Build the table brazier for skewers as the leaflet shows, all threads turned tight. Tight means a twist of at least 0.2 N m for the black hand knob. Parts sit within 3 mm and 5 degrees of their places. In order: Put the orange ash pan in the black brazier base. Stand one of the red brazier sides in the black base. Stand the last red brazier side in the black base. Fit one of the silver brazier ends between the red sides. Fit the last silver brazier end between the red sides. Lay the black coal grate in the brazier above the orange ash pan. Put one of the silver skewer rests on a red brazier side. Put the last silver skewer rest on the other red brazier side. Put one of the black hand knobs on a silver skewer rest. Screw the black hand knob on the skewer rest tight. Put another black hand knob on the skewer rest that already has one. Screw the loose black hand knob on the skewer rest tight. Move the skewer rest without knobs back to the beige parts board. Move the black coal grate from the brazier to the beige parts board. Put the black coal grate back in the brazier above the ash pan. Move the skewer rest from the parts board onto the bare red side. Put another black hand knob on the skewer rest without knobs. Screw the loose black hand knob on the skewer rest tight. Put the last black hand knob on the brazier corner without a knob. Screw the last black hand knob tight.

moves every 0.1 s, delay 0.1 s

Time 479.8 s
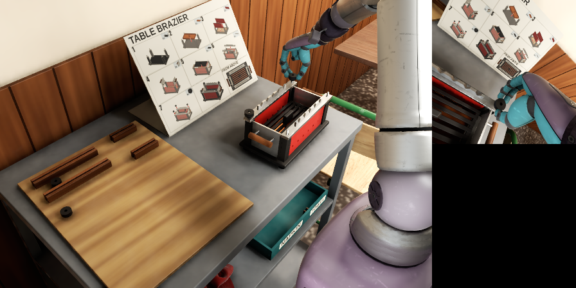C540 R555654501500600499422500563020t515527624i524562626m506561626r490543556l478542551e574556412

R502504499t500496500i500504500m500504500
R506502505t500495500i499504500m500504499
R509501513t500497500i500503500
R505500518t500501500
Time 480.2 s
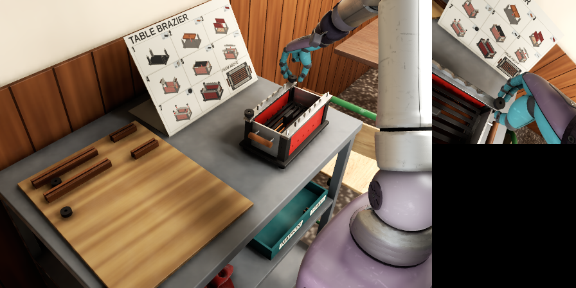C540 R556655502500600500422500563029t515523624i524567626m506565625r490543556l478542551e575557413

R498500517t500502500i500502500m500503500r500500501l500500501
R490499504m500503500r500500503l501498503
R485499489r500497505l501498505
R481498478r500498506l500499503
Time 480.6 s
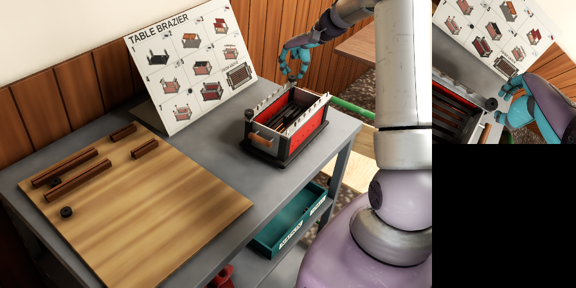C540 R555656505500600500422500563029t514525624i524569626m506568625r490542559l479540554e574559415

R480499473r500499503l500500502
R488499467t505502500r500500502l500500502
R501499467t507505500r500500502
R515499485t505505500
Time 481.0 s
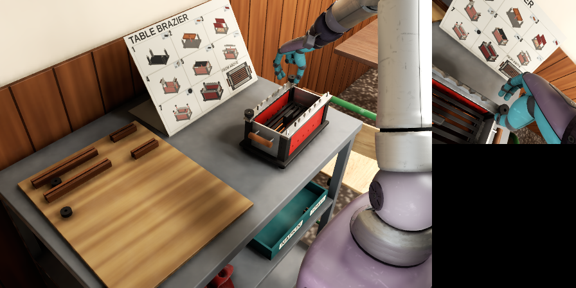C540 R551655497500600500422500563030t515524624i524569626m506569625r490540563l478540557e574554409

R525500507t501501500r500500502l500500502
R529500525t499500500r500500502e506514518
R530500532
R514500530m499495499
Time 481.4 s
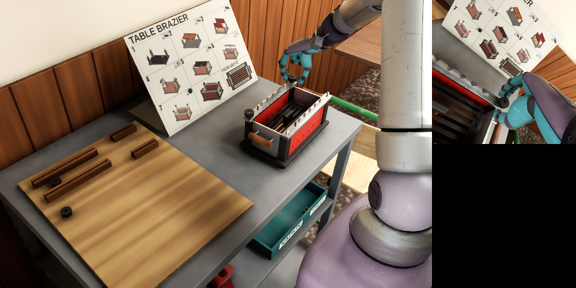C540 R557655499499600500422499563032t516525624i524571626m507572626r490540565l478540559e576555410

R494499523i499495499l501499501
R479500507
R475500490
R476499478
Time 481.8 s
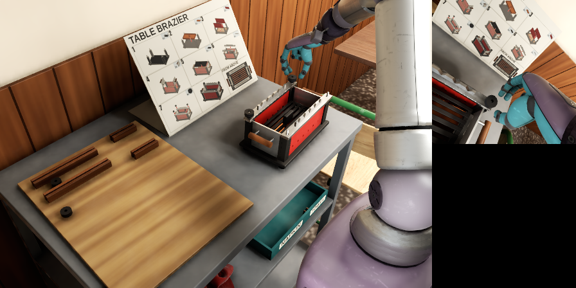C540 R555656505500600500422500563028t515525624i524568625m506568625r490540565l479539560e574559415

R479498473m500501500r500500501
R488499468
R501499467t506505500
R516500485
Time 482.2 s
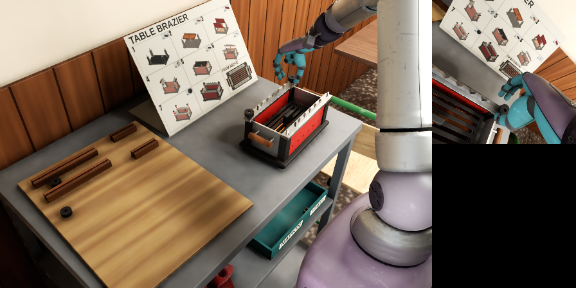C540 R551655497500600500422500563030t515524625i524568625m506569625r490540566l479539560e574554409

R525500507t501501500
R529500525t499500500
R530500533m500497499
R514500530m500494499
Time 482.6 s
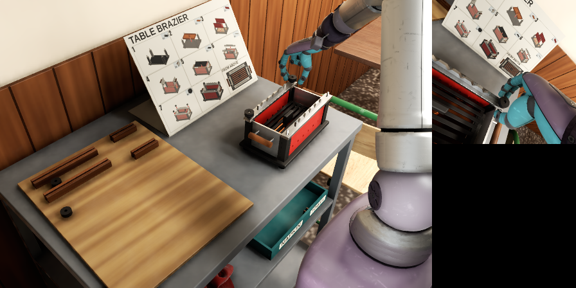C540 R556655499499600500422499562031t515525625i524570626m506572626r490540566l479539560e576555410

R495500524
R479500507m500499500
R475499490m500501500e486494493
R476499478
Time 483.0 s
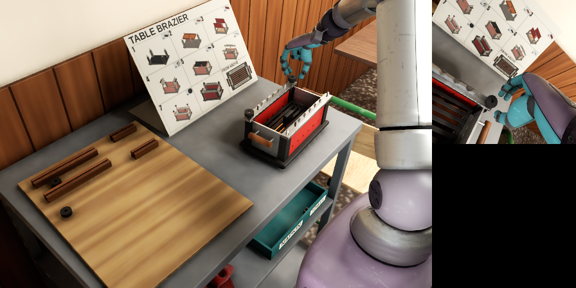C540 R555656505500600500422500563028t515525625i524568625m507568625r490540566l479539560e575559415

R479498473
R488499468t505502500
R501499467t507505499
R516500485t505505499
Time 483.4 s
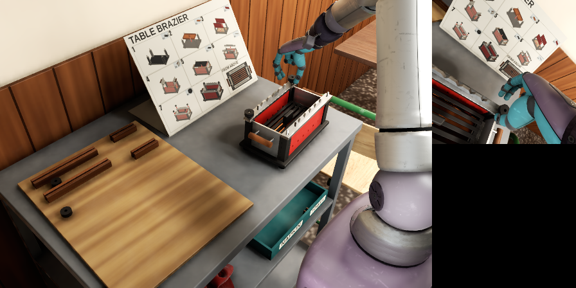C540 R551656497500600500422500563030t515524625i524568625m507569625r490540566l479539560e573554409

R525500507t501501500
R529500525500500500500t499500500
R530500533
R515500530m499495499
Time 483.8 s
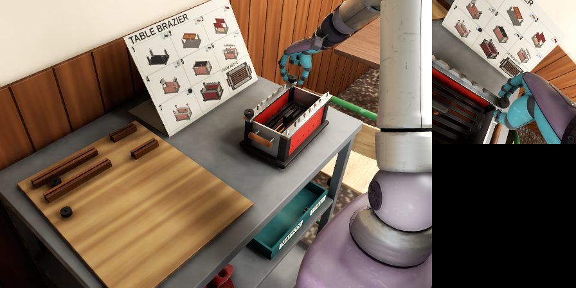C540 R557656501499600500422499562031t516525624i525572626m507571626r490540566l479539560e576557412

R495500523
R480500507
R475499490
R476499478
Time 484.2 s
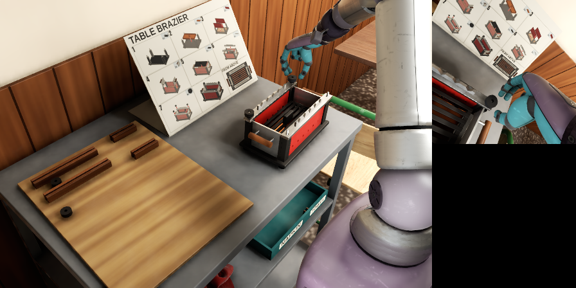C540 R555656505500600500422500563028t515525624i524568625m506568625r490540566l479539560e575559415

R478498473
R488499468
R501499467t506505500
R516500485
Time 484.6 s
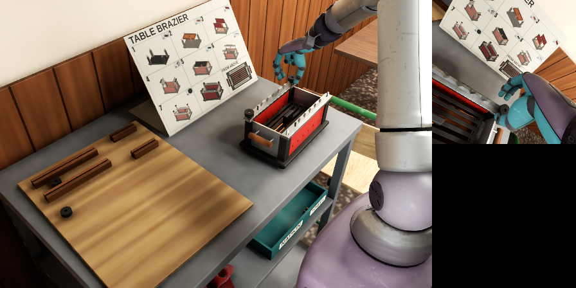C540 R551656497500600500422500563029t515524624i524568625m506568625r490540566l479539560e574554409

R525500507t501501500
R529499525t499500500e506514518
R531500533
R515500530
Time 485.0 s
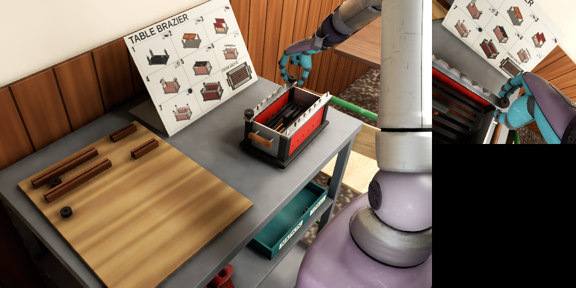C540 R557656501499600500422499563031t515525624i525573626m507570626r490540566l479539560e576557412

R495500524
R479500507
R474499490
R475499478
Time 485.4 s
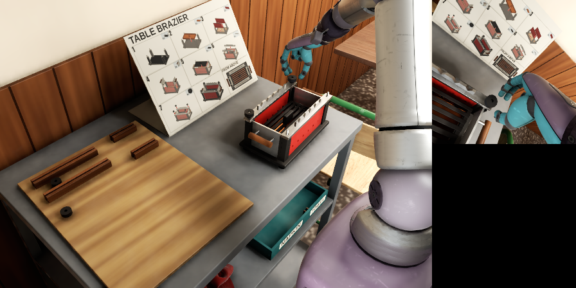C540 R555656505500600500422500563028t515525624i524568625m506569625r490540566l479539560e574559415

R479498473
R488500468t505501500
R501499467t507505500
R516500485
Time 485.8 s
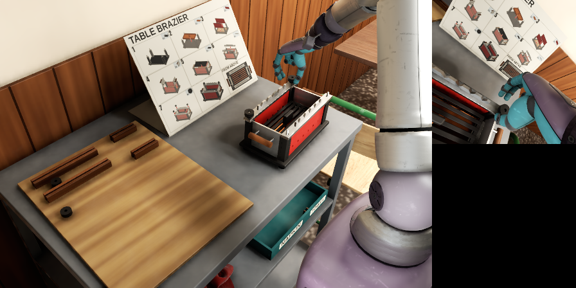C540 R551656497500600500422500563030t515524624i524568625m506569625r490540566l479539560e574555409

R525499507t500502500
R529499525t499500500
R531500533
R515500530
